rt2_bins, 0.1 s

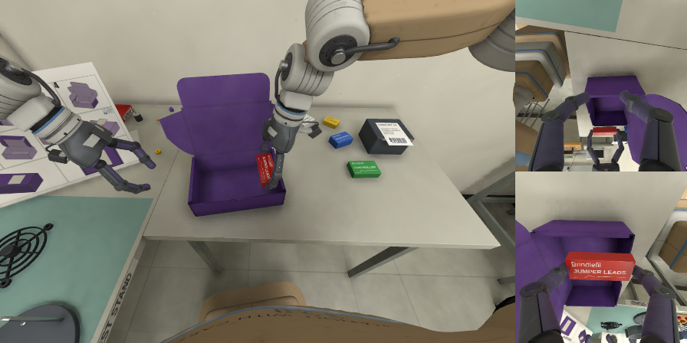R 403 -78 916, 0 24 -97, -100 1 0, 88, tips 0 -54 146, 0 51 147. L 399 199 941, 0 -42 -91, 100 0 0, 45, tips 0 37 146, 0 -25 147. Base. Head -9 50. Camera 107 -10 1273, 63 -10 -77, -15 -99 0

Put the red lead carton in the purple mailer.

0 134 145 127 128 128 129 106 128 128 128 128 128 128 128 128 128 128 128 128 188 128 128 128 128 129 128 128 128 128 128 128
